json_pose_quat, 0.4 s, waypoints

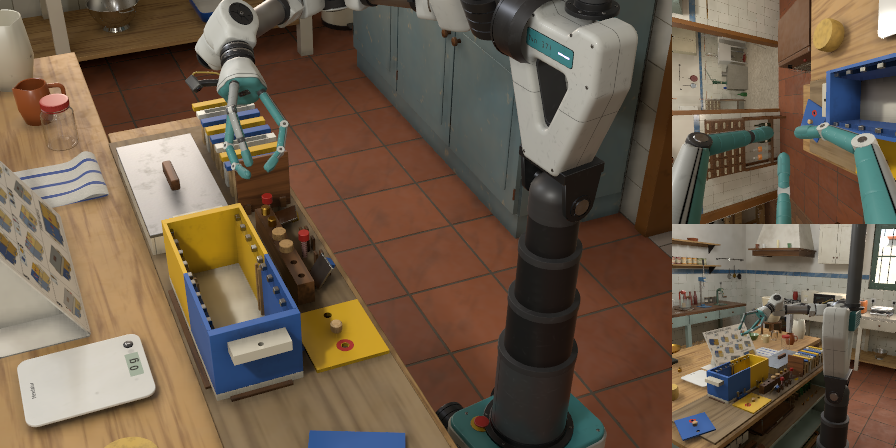R 549 -137 369, 28 84 -47, -54 -27 -80, 30, tips 0 -21 200, 19 11 200, -19 11 200. Base. Camera 1084 1137 1212, -39 -72 -57, -87 48 -2
{"arm": {"position": [0.549, -0.137, 0.369], "rotation": [0.512, -0.797, 0.319, 0.031], "gripper": 0.030, "thumb": [0.000, -0.021, 0.200], "index": [0.019, 0.011, 0.200], "middle": [-0.019, 0.011, 0.200]}, "base": [0.000, 0.000, 0.000]}

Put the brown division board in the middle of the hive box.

{"arm": {"position": [0.473, -0.321, 0.261], "rotation": [0.253, -0.950, 0.179, -0.042], "thumb": [0.000, -0.022, 0.200]}}
